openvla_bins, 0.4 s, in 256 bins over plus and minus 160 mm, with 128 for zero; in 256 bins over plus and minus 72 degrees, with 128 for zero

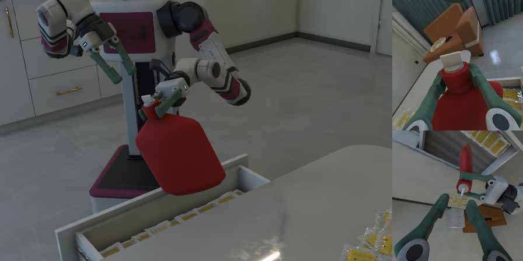R -181 -143 1186, 56 82 13, 58 -50 64, 36. L -110 -49 1220, -45 59 -67, -78 10 61, 42. Camera 1151, -5 -91 -41

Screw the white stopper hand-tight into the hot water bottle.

128 128 128 128 128 128 92 148 146 148 149 110 137 83
